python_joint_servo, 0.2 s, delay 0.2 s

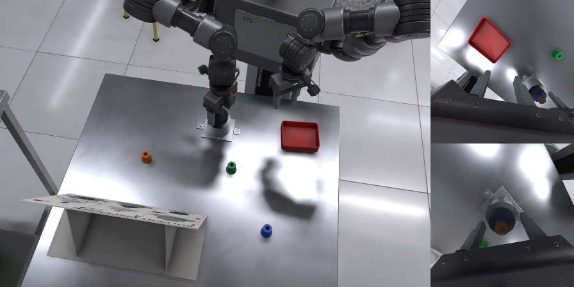R joints 125 6 -103 115 -67 28 -56, 411 -35 84, 0 0 -100, -97 23 0, 75. L joints 149 23 -112 132 -53 42 -109, 347 147 169, 0 0 -100, 75 -66 0, 50. Torso joints 630. Camera 1204 272 1218, -51 -20 -84, -41 91 2
right.servo_j([2.180, 0.111, -1.792, 2.003, -1.172, 0.484, -0.983])
right.gripper.move(0.075)
left.servo_j([2.607, 0.407, -1.961, 2.312, -0.932, 0.727, -1.905])
left.gripper.move(0.050)
torso.move(0.630)

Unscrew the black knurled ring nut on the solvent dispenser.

right.servo_j([2.162, 0.109, -1.798, 2.013, -1.167, 0.459, -0.973])
